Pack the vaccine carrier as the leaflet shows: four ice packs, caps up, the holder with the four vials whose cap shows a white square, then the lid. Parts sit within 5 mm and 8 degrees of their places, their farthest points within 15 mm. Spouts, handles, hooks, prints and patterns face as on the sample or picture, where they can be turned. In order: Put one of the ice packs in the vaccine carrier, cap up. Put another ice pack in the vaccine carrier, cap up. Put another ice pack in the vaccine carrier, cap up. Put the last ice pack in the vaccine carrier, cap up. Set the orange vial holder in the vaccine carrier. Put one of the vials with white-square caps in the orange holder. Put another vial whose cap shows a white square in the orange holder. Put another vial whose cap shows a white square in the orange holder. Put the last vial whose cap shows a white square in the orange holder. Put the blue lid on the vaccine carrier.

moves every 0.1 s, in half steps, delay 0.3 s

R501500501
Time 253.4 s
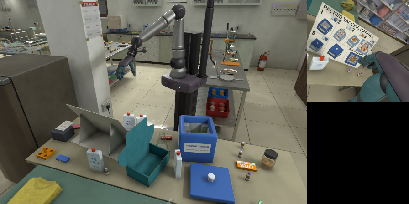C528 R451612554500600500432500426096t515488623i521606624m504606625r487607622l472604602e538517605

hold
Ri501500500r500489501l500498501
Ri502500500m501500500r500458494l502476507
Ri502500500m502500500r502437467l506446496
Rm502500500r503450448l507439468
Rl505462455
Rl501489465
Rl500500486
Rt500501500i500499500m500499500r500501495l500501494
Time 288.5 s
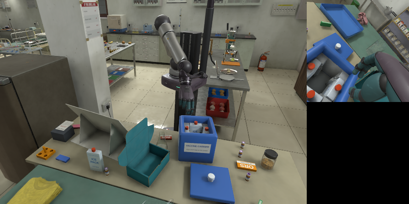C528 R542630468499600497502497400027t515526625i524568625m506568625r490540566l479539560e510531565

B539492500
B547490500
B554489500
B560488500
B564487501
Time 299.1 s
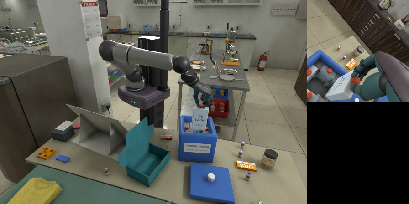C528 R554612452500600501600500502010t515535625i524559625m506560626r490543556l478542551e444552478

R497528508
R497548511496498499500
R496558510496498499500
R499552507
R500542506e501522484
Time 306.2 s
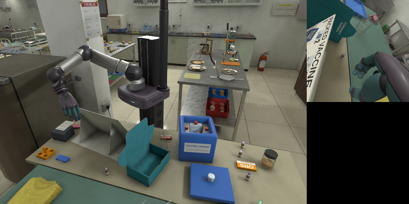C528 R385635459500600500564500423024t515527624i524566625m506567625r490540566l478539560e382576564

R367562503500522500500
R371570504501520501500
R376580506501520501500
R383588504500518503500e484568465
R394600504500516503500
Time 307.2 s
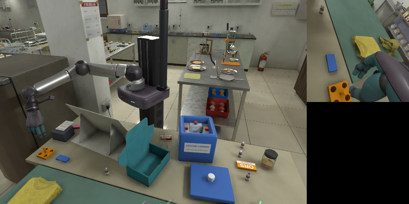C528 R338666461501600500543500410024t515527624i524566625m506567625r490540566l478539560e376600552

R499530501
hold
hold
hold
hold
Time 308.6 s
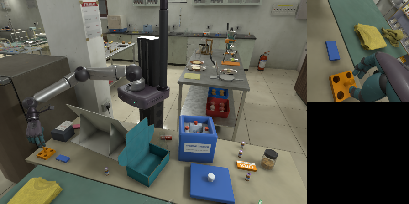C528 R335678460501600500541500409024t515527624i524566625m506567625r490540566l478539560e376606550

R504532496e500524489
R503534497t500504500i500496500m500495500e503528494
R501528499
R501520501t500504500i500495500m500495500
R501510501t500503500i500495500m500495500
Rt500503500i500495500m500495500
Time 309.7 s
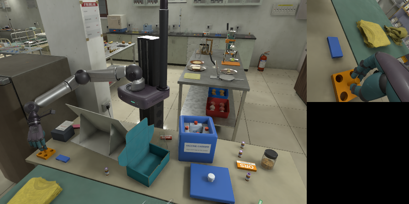C528 R336685460501600500541500409009t515533624i524556626m507557626r490540566l478539560e376611548

R501470501t501512497i499497498m499494498r500500497l501500497
R503438500t500509498i499499499m500496499
R506404500501498501500i499497498m500496498r500500497l501500497
R514374500501496501500t500509497i499496498m500495497r500500497l501500497e501434518
R523358500500494500500t501510497i499495498m499494497e503424517
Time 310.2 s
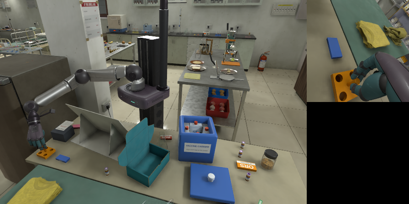C528 R336681460501600500541500409007t515534624i524555625m506557626r490540564l479539558e376609549

R537352500500492500500t501512496m499494497r500500497l500500498e506422520
R549352501500488500500t501513496i499494498m499493497r500501497l500500498
R566358504500484500500l500500498
R581366504500482500500r500501497l500501498
R593376506499478499500m500493497e517432525
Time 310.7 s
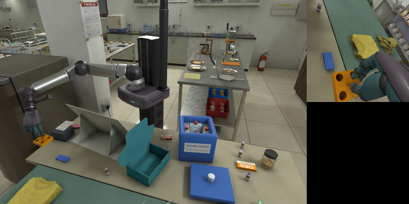C528 R341651460500600500546500411006t516535624i524555625m506556625r490540559l479539554e376593553

R607386506501474499500t500513496r500501498l500501499e518440524
R619396506501472499500
R627406506501470499500
R634418507500468497500r499501499l500501499
R640428507499466499500
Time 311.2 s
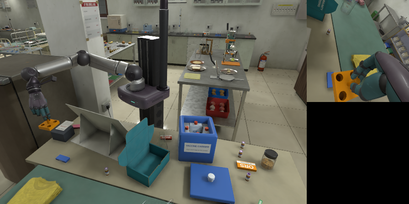C528 R362627460500600500560501420006t516535624i524555625m506556625r490542556l478541552e380579559

R646438507499466499500e516466507
R648446507501466499500e513470501
R650456508501464499500
R653462508501464499500
R653468508500464500500
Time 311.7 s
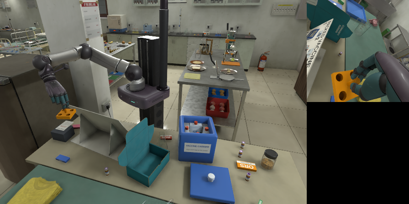C528 R387615461500600500575500434006t516535624i524555625m506556625r490542556l478542551e384570561

R656474508499464499500
R656480508500462497500e503486463
R657484510500462497500e501488453
R656488508501462499500e501488442
R658492508500462500500
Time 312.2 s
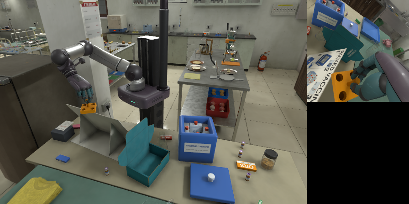C528 R418608461500600500590500456006t516535624i524555625m506556625r490542556l478542551e386564558

R658498508500462500500
R657500510500462497500
R657504510500464497500
R656508508500464497500
R657512510500464500500
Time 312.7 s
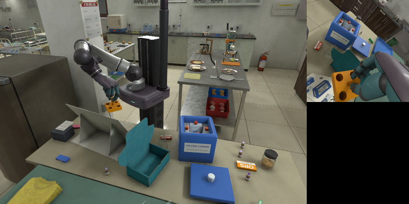C528 R453607462500600501599500484006t516535624i524555625m506556625r490542556l478542551e387561544

R656514511500462500500
R656516511500462500500
R654520510499462499500e561496366
R654522510500464497500
R654526510500464497500
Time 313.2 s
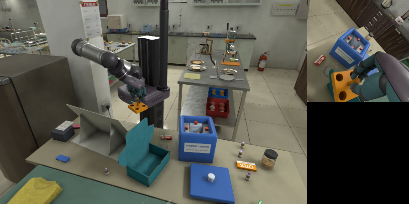C528 R482610463500600501600500508006t516535624i524555625m506556625r490542556l478542551e394557520

R653528511500464497500
R653532511499464499500
R651534510499464499500
R650540511499464499500
R649544513499464499500
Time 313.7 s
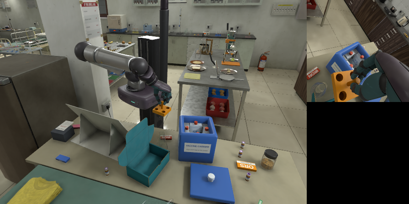C528 R513615464500600502594499533006t516535624i524555625m506556625r490542556l478542551e411557493

R647550511499466499500t499513496r500501500e643548405
R637556510499468499500
R623562510500470500500
R593568508500478500500
R561574507499486499500
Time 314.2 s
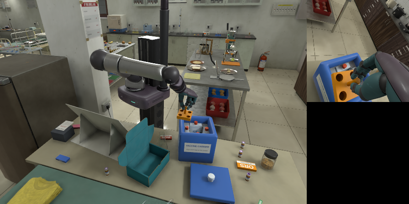C528 R543625465500600502583499555005t515535624i524555625m506556625r490543556l478542551e438564471

R531570506499492499500
R511562506
R503546503
R500528503
hold
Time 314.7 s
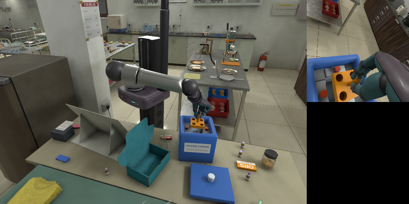C528 R556639465500600502577499564005t515535624i524555625m506556625r490543556l478542551e452573464

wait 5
R499498504
hold
hold
R497498503
hold
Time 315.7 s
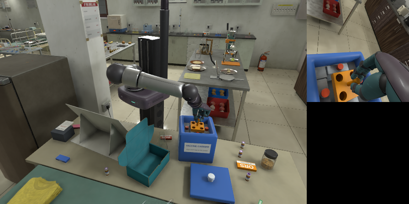C528 R556643465500600502577499564005t515535624i524555625m506556625r490543556l478542551e453575463

hold
R500498503
R499500504499498499500
R497504506497494494500m500492496
R494512506496492493500
R496520504
R497526503
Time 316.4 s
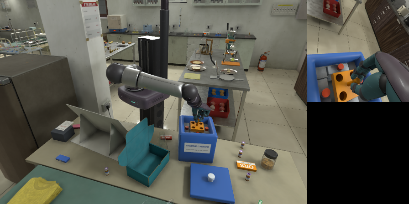C528 R555643466501600501576499565006t515535624i524555625m506556625r490543556l478542551e452575463

R500532503499498499500
R500534503e500526492
R500534503
R499528504
hold
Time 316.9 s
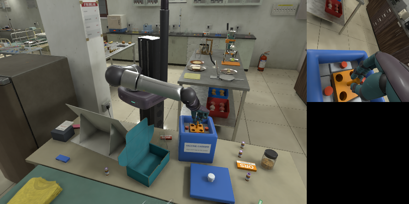C528 R555648466503600500574498567006t515535624i524555625m507556625r490543556l478542551e451578462

hold
hold
hold
R500500500500504500500
hold
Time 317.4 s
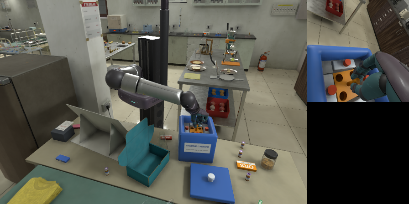C528 R555652466503600500574498567006t515535624i524555625m507556625r490543556l478542551e451581462

R500498500500504500500
R500498500
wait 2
R500502503
R500504503
R500508503
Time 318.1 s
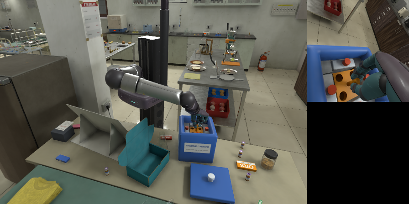C528 R555652465503600500575498566006t515535624i524555625m507556625r490543556l478542551e451581462

R500508503
Rt501513495
hold
hold
hold
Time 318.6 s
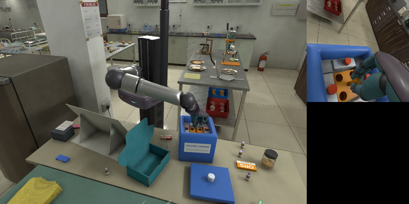C528 R555654465503600500575498566006t515535624i524555625m507556625r490543556l478542551e451581462

R500504503
R500512503t500510497i499497499m499494497
R500516503t500503499i500499500m500498499
R500516503t500499500i500501500m500501500
R500510503t500497500i500503500m500503500
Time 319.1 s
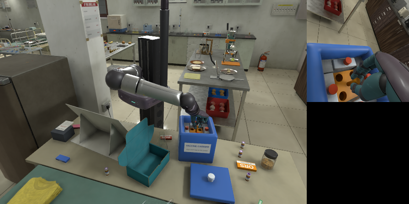C528 R555654465503600500575498566006t515535624i524555625m507556625r490543556l478542551e451582461

Rt500495500i500505500m500505500
Rt500494500i500509500m500508500r500498504l500499504
R499500501t500497500m500506500r500499503l500499503
Ri500504500m500503500r500498507l501498506
Rr500499504l501499503
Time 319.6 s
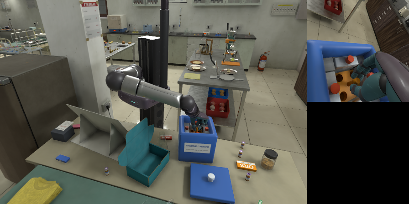C528 R555657466503600500575498566014t515531624i524559625m506561625r490543556l478542551e452583461

Rr500500504l500500503
R500496503r500500502l500500502
R500488503r500500502
R500476503r500500502
R500462503r500500502l501500501
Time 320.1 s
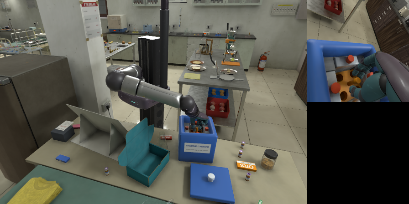C528 R555657465503600500575498566022t515529624i524565625m506565625r490541564l478540558e451583461

R500454503r500499501
R500462503
hold
hold
hold
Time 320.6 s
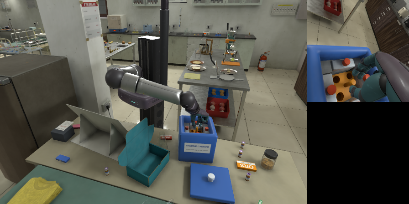C528 R555650465504600500575498566022t515529624i524565625m506565625r490540566l479539559e451579462

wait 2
Rt500496502i500506502m500496498
Rt499484503i497520503m499484486
Rt499470501i494532500m499477466
Rt500466498i495532497m499483460
Rt501475496i494521496m501496470
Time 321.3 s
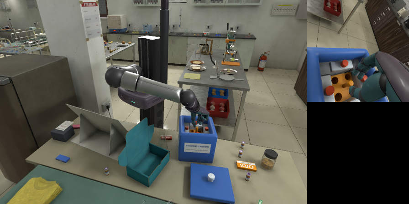C528 R555649465503600500575498566028t515523626i523573628m506559621r490540566l479539559e451579462

Rm501500485
hold
Rm500500495
hold
hold
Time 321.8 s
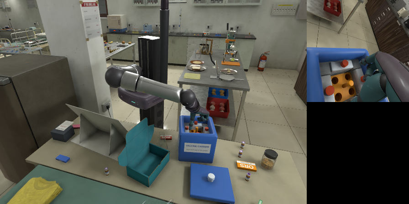C528 R555649465503600500575498566070t515488623i516604624m506543578r490540566l479539559e451579462

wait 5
R493482501500502500500t500512501i500493501
R483464497500504500500t500517501i500488501
R459438487503510503500t500515501i500489500
R435422477504516504500t500513500i500494499
R411414468507522507500t500514500i500492499e419458535
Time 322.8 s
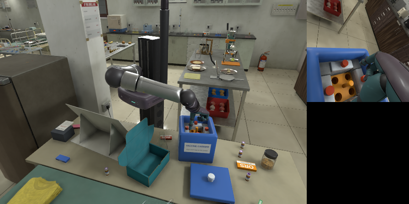C528 R555648465503600500576497565061t515495624i515598626m506543574r490540566l479539559e450578463

R395416463507524507500t500513500i500488500
R387424461510526507500t500511500i500488500
R381430458510528507500t500509500i500488500
R376438455513530507500t500507500i500488500
R373442455513530507500t500501499i500496499
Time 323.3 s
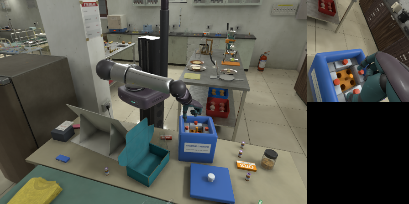C528 R537632459500600504584498554028t515518624i515580625m506543574r490540566l479539559e434569471

R370450452513530507500t500501500i500496500
R368456453513530507500t500501500i500497500e429488554
R367464452513530507500t500506499i500492499m500500498r500501498l500500499e434494552
R364470452514530506500t500501500i500499500m500501500r500501500l500500501e439498550
R363480451514532506500t500505499i500496499m500500499r500500499l500500499e445502547
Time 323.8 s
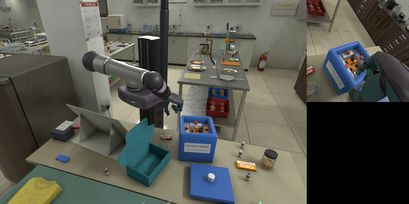C528 R514621451498599512593498536018t515523624i516570625m506543574r490540566l479539559e417564483

R363488451514532506500t500499500i499500500m500500501r500500501l500500501
R363500451516532504500t500504499i500495499m500500499r500500499l500500499
R363510451514532503500t499498501i499503501m500500501r500500501l500500501
R363524451514532503500
R366538453514530503500t500497501
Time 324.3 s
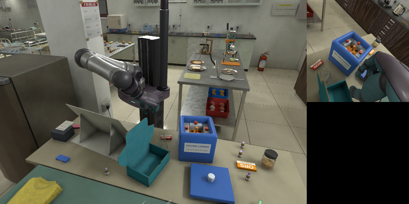C528 R486616441498598522599498515012t515528623i515565625m506543573r490540565l478539559e405564493

R373556455513530501500i500501500e467546507
R378570458513528501500
R390588461511526500500
R401600466510522501500
R415614472508518500500
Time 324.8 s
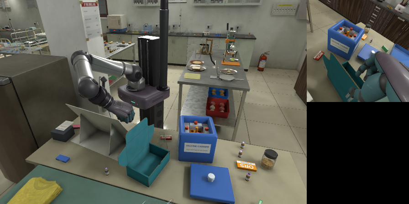C528 R457625431504594532600499490015t515526624i515568626m506543574r490540566l478539560e398571496

R428622476506516500500
R442632482506514500500e489582483
R453636484503510500500e493584482
R466640489503508500500e497590480
R475640492501506501500
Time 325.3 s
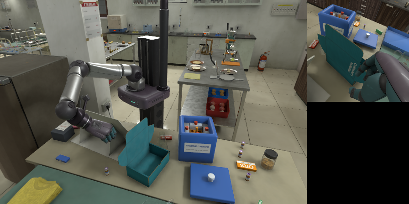C528 R440645425509592537598499478015t515526624i515568625m506543574r490540566l478539560e395585494

R483626497
R490606499500502500500
R496574501
R499546501
R499528501
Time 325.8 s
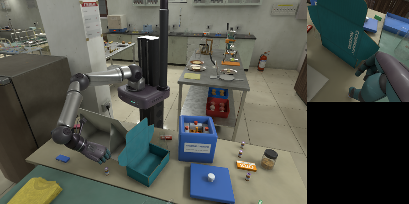C528 R434673423511591539596500473015t515526624i515568625m506543574r490540566l478539560e395601490

R500520503
hold
R500506503
hold
hold
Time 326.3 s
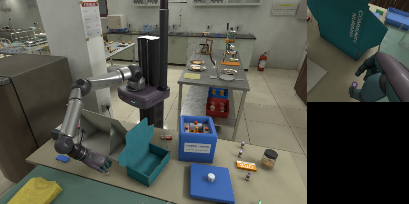C528 R434682423512591539596499473015t515526624i515568625m506543574r490540566l478539560e396605489

hold
R503506500500504500500
R503516497501508501500
R503524497501508501500
R501526499501508501500t500505500i500495500
R501522501
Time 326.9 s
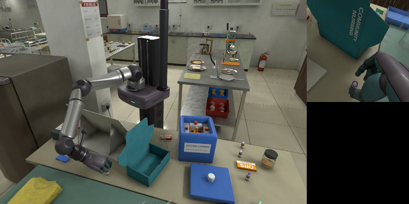C528 R434683423512591539596500471015t515526624i515568625m506543574r490540566l478539560e396606489

R500516503t500505500i500495500
Rt500504500i501494500
Rt500504500i501494500
R501500501t500504500i501494500
Rt500502499i500497499
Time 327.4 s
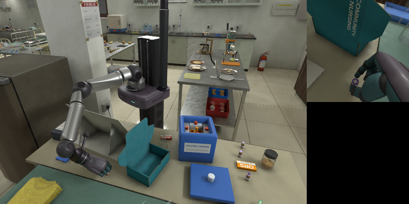C528 R434688422513591539595500468006t515531624i516562626m506543574r490540566l478539560e396608489

Rt500507498i500493497m500500498r500500498l501500498
Rt501511496i502489495m500500497r500500497
R500490503t501512496i502489496m500500497l501500497
R500474503m500500497r500500497
R500446503m500500497r500500497l501500498
R499418501m500500497r500500497l501500498e489460514
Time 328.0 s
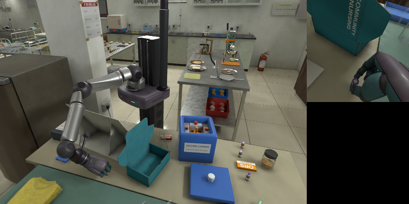C528 R434688422513591539595500468004t515532624i516559625m506543572r490540564l479539558e396608489

R499392501m500500497r500500497l500500498
R500376503
R500366503m500500497r500501497l500500498
R500364503
R500364503m500500497r500501498l500501498
